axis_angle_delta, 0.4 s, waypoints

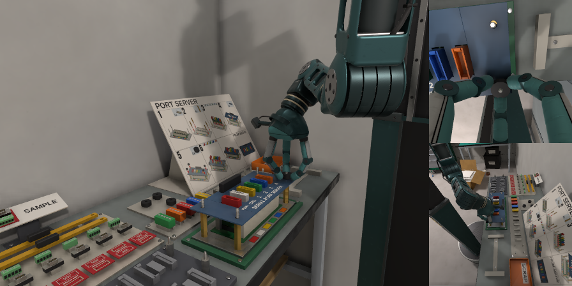R 13 -274 90, 0 -1 -100, -100 5 0, 22, tips 0 -20 151, 16 9 151, -16 9 151. Base. Camera 415 270 320, -35 -91 -22, -93 37 -3

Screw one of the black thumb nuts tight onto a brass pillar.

position: 0.0 0.0 0.0; rotation: 0.01 0.00 -1.00 38.1; gripper: 0.6; thumb: 0.0 0.5 -0.2; index: -0.9 -0.5 -0.4; middle: 0.7 -0.4 -0.3
base: 0.0 0.0 0.0
